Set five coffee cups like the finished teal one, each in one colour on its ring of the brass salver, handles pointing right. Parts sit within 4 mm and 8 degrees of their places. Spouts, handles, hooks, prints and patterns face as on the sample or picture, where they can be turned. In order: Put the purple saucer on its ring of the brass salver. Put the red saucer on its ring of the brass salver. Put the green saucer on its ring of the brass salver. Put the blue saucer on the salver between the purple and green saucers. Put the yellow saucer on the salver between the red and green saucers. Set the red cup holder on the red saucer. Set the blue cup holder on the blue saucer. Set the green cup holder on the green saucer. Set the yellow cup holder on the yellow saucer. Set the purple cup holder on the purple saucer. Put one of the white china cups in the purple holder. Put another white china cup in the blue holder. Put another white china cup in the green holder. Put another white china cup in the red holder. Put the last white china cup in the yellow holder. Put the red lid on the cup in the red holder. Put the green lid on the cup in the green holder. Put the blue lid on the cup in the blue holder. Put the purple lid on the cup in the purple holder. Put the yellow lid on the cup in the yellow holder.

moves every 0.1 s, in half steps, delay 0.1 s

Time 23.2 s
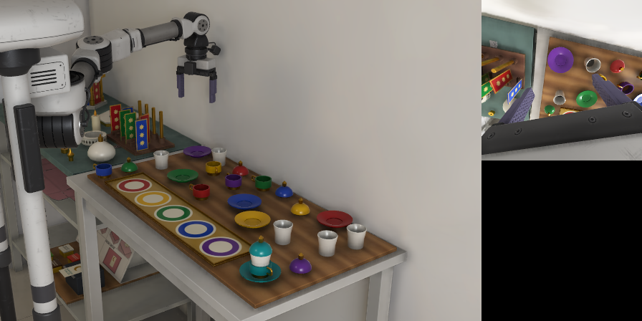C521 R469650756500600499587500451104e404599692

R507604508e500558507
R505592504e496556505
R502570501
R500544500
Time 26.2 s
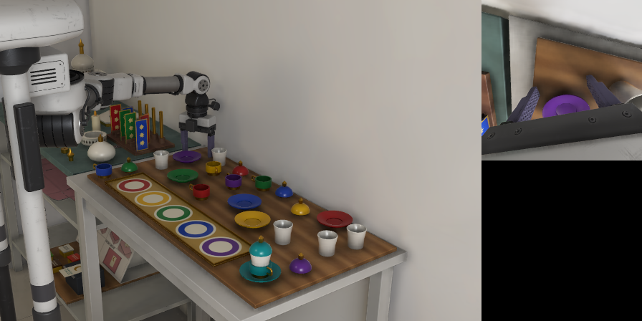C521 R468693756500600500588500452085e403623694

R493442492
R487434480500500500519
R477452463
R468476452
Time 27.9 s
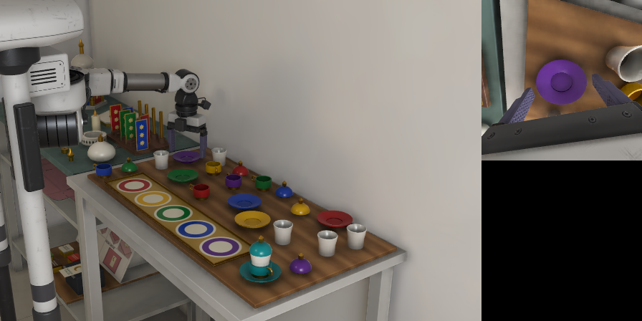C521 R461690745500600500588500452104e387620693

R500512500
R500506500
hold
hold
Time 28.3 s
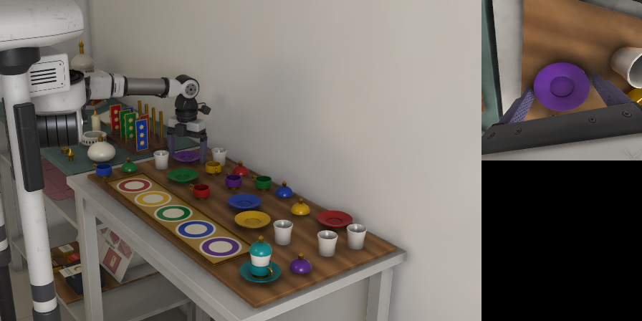C521 R461693745500600500588500452104e387622693

R500498500500502500481
hold
R500500500
hold
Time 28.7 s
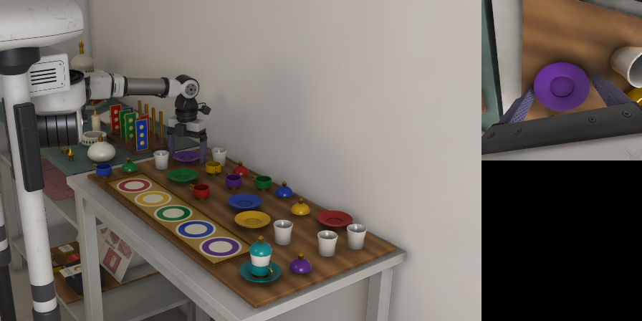C521 R461693745500600500587500451098e387621693

hold
hold
R500500500500500500496
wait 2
R500486500
R501466496
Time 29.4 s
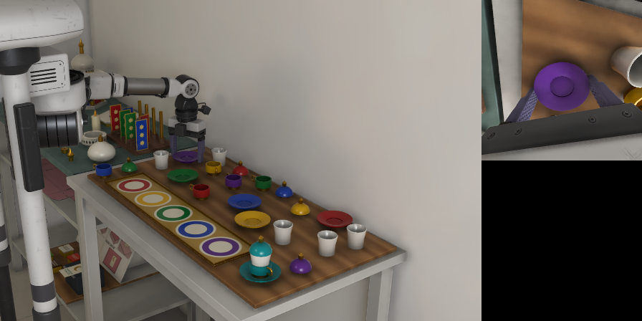C521 R461693745500600500587500451088e387621693

R502440487
R506424472500498500500
R510426446
R517440420500498500500
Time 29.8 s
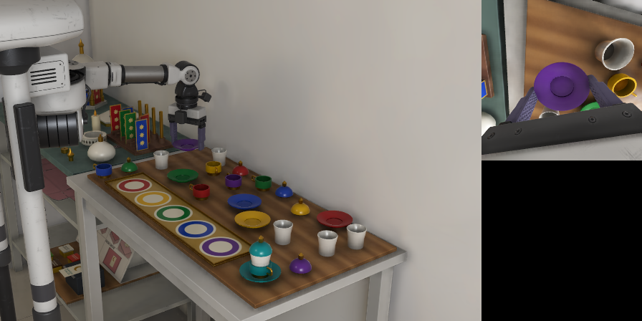C521 R462680740500600500588500452088e385615693

R521460404500496500500
R523478395
R522492392497496500500
R522498392497496500500
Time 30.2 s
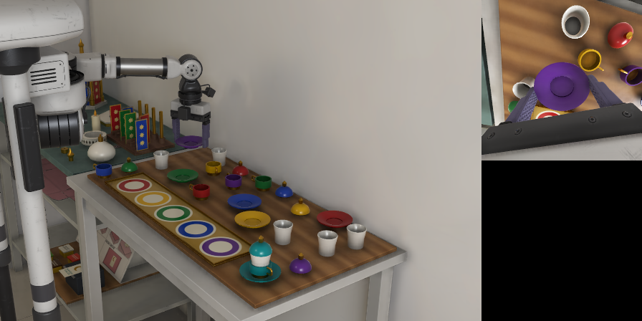C521 R466672719500600501589500454088e380609692

R524500391500496500500
R524500391500496500500
R524500391
R522500392497496500500
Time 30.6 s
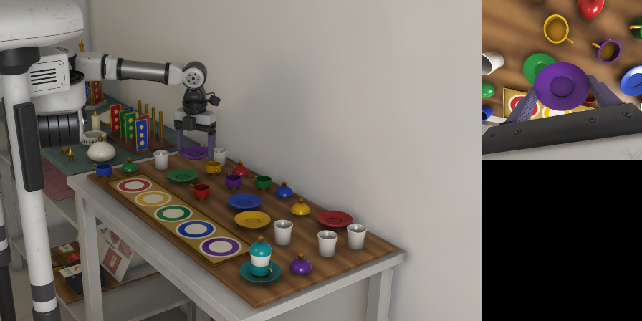C521 R471672695500600501590500457088e380607692

R522500392498494499500
R524500393500496500500
R524500393500496500500
R522500392
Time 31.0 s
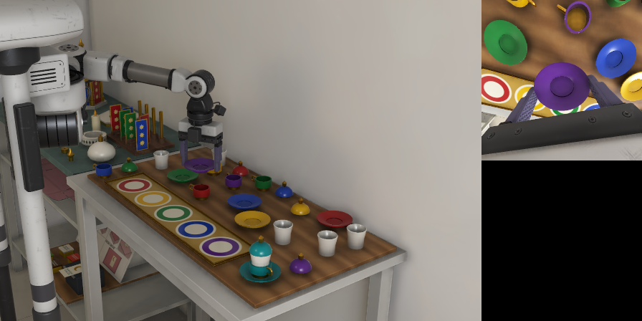C521 R476672672500600501591500459088e387605693

R522500392497496500500
R522500392499494502500e573500502
R524500393500496500500e581502498
R524502393498496499500
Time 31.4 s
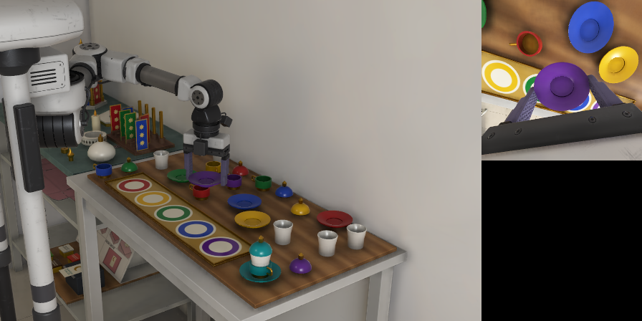C521 R481672648500600501593501463088e401604693

R522504392498496499500
R522510392500496500500
R523518395
R522526399500498500500
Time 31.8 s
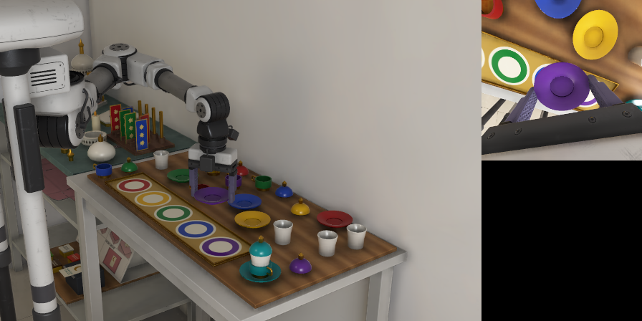C521 R486674625500600501594500465088e422604691

R521536408498496499500
R518542421
R513540442
R506532465
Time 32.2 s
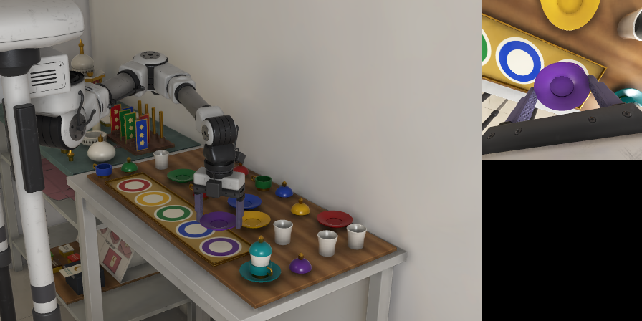C521 R491682606500600500594500467088e442607683

R502520484
R501510496
hold
hold
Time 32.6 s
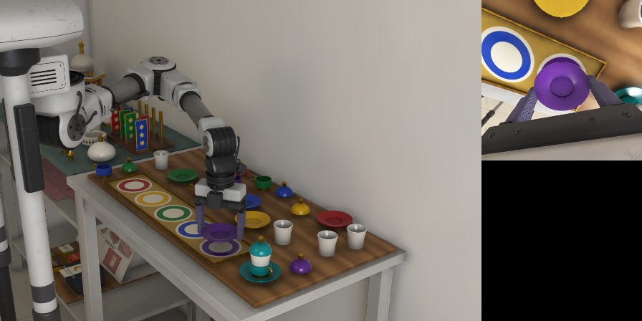C521 R491686603500600500594500467088e447610681

hold
R500510503
R502522504
R502528501
R500526500
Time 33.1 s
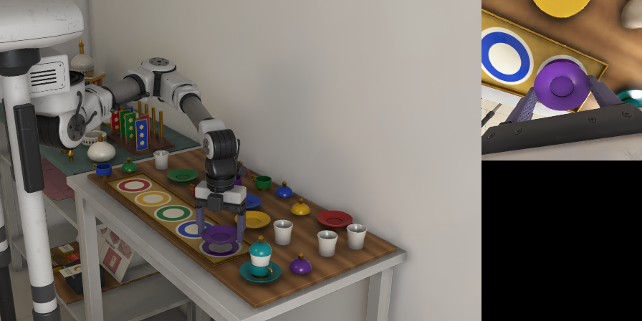C521 R491688603500600500594500467088e447611681

R500518500
R500508500500498500511
hold
hold
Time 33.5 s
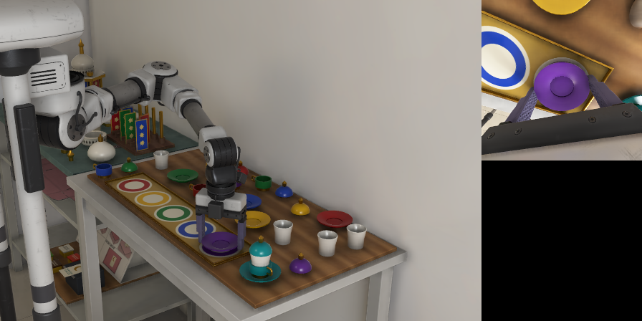C521 R491692603500600500595500468088e448613680

hold
hold
hold
hold
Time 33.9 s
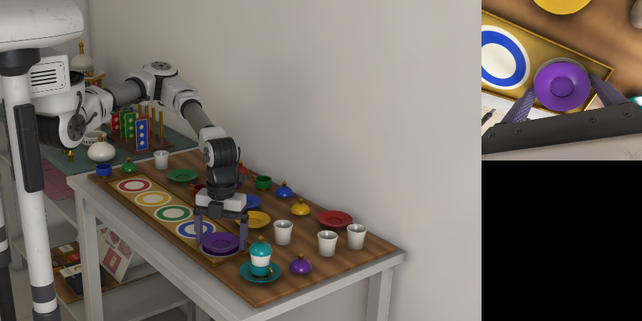C521 R491692603500600500595500468099e448613680

hold
R500484500
R503466502
R518450509500502500500
R541444518500504500505e498478499
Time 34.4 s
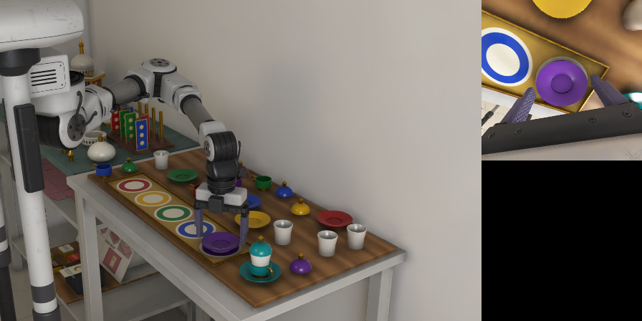C521 R492688604500600500595500468099e448611681

R567450530500504500500e508488493
R587464540500504500500
R597478544500506500500
R599486544500508500500
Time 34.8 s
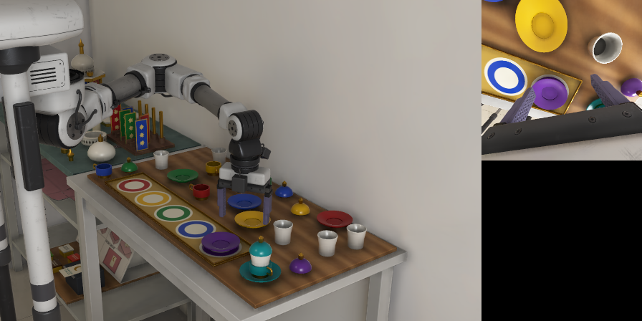C521 R508678611500600500594500465104e449608680

R601492545500508500500
R603498546500508500500
R603502546501508498500
R601502545501508498500
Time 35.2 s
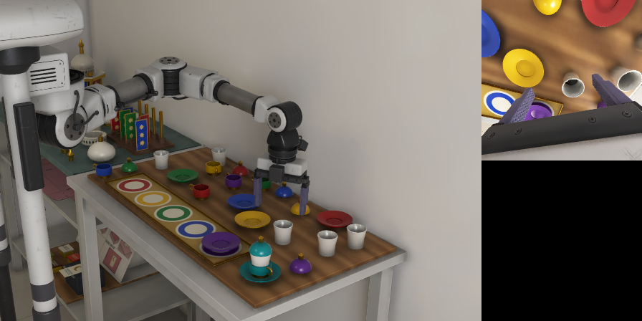C521 R529676620499600499591501459104e456609675

R601504545501508498500
R601508545501508498500
R595514543501506498500
R584516537501504498500
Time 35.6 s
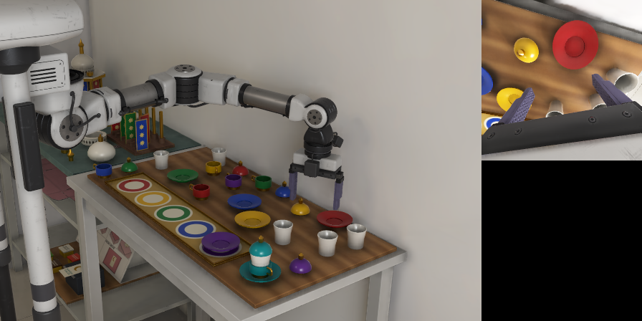C521 R551677630499600500589501454104e466611665

R563514529501504498500
R540512520
R520508510
hold
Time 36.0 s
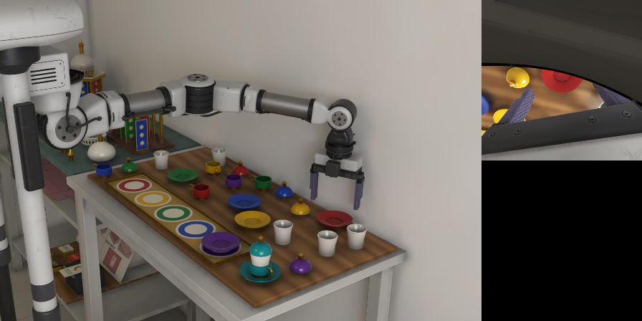C521 R563680636499600500588501452104e474615655

hold
hold
R502514501
R502528501
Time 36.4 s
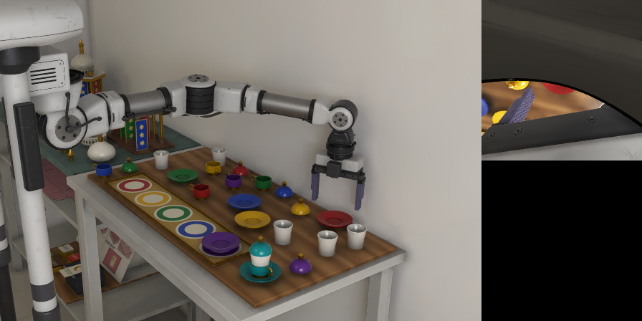C521 R563680636500600500588500452104e475615655

R500540500
R500542500
R500540500
R500534500
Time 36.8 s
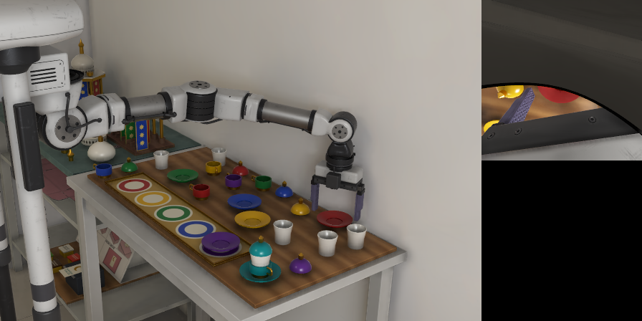C521 R563689636500600500588500452104e475619654

R500522500
R500512500
R500506500
hold
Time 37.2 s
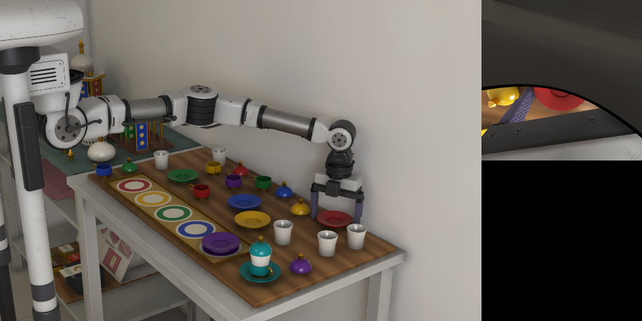C521 R563693636500600500588500452104e475622654

hold
R500498500500500500481
hold
hold
hold
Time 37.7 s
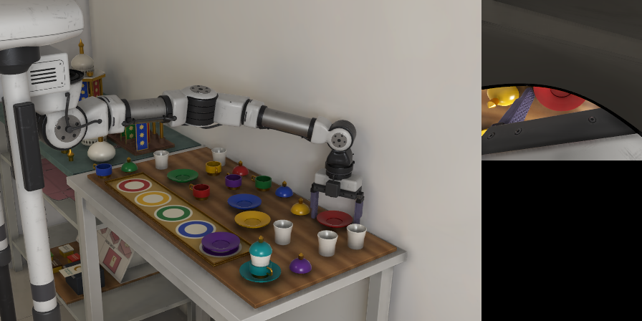C521 R563693636500600500588500452099e475622654

hold
hold
R500500500500500500496
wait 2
R498484499
R497466500
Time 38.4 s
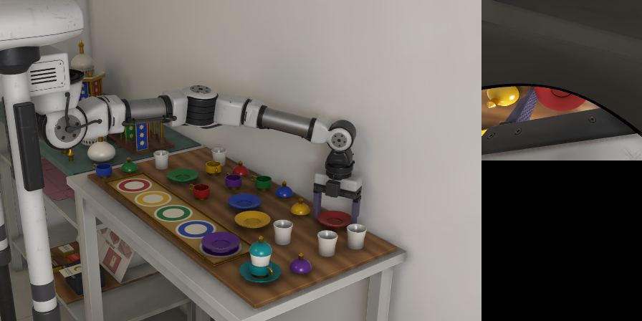C521 R563693636500600500588500452088e475622654

R482442507
R464430515
R438432526500498500500
R417444535
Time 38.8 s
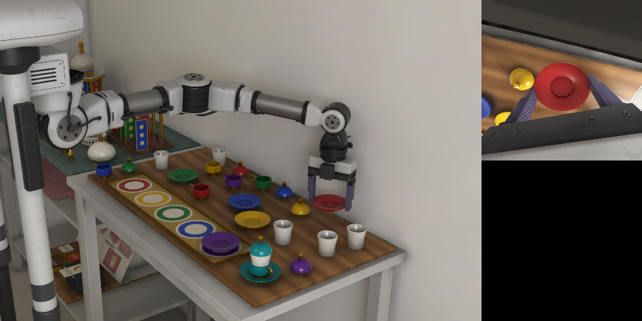C521 R558680638500600500588500452088e472615659

R406460540499498502500
R400476541499496502500
R396488543499496502500
R396492543499496502500
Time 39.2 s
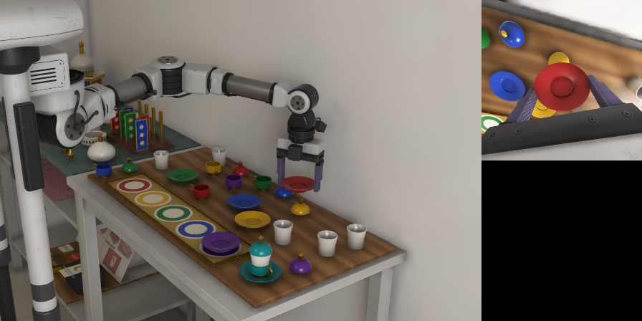C521 R537673647501600501589500454088e455608676

R396496543499496502500
R396500543499496502500
R396502543499496502500
R396502543499496502500e391502534
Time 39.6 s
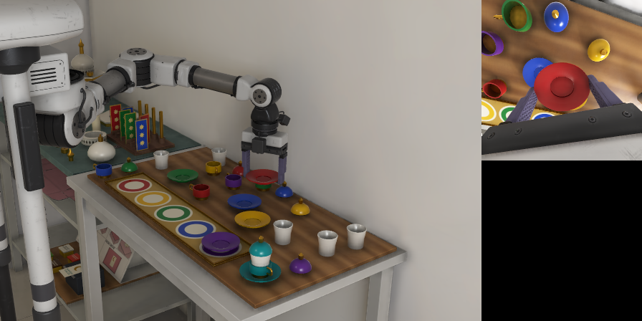C521 R515672656500600500590500456088e433606687

R395500544499496502500
R396500543499494502500
R396500543
R396500543500496500500
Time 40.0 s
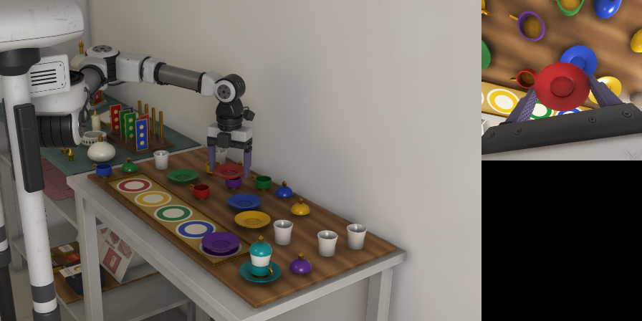C521 R493672665500600500592500460088e409605693

R396500543500496500500
R396500543499496502500
R399500542499496502500
R399502542502496501500
